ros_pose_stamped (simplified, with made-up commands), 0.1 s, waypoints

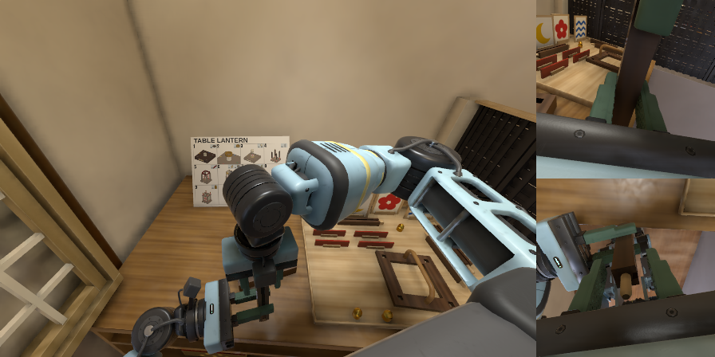R 294 -73 1081, 1 -2 -100, -8 -100 1, 46. L 294 -81 1007, -7 -100 1, -100 7 0, 22. Base. Camera 106 -27 1454, 78 -25 -57, -30 -95 0
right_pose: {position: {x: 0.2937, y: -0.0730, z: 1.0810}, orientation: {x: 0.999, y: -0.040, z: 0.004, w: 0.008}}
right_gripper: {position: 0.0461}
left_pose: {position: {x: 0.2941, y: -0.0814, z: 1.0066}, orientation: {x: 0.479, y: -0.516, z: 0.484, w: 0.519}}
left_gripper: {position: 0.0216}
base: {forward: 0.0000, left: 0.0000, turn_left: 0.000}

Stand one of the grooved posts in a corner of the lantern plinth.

right_pose: {position: {x: 0.2937, y: -0.0730, z: 1.0710}, orientation: {x: 0.999, y: -0.039, z: 0.005, w: 0.007}}
left_pose: {position: {x: 0.2940, y: -0.0810, z: 1.0064}, orientation: {x: 0.483, y: -0.513, z: 0.480, w: 0.523}}
left_gripper: {position: 0.0000}
base: {forward: 0.0001, left: 0.0000, turn_left: 0.000}
